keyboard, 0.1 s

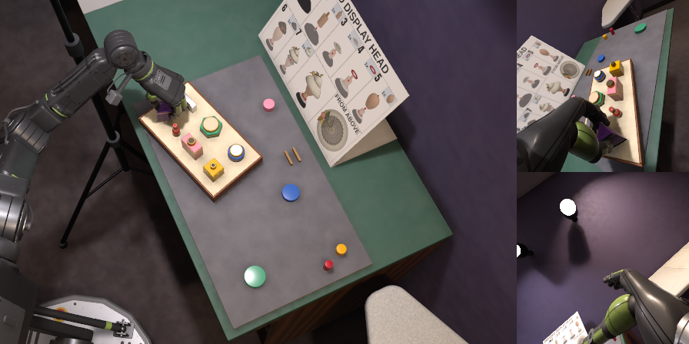R -113 1075 -39, 31 3 95, 92 -28 -28, 96, tips 15 -12 123, 21 106 124, 4 106 125, -13 107 122, -28 104 102. L -174 1392 700, -10 99 4, -95 -11 28, 19, tips 15 -27 124, 24 -63 125, 6 -59 126, -10 -43 56, -22 -42 51. Base. Camera 1486, 3 93 36, 100 -3 0

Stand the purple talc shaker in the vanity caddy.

L> a3 f1 k1 l2 x15
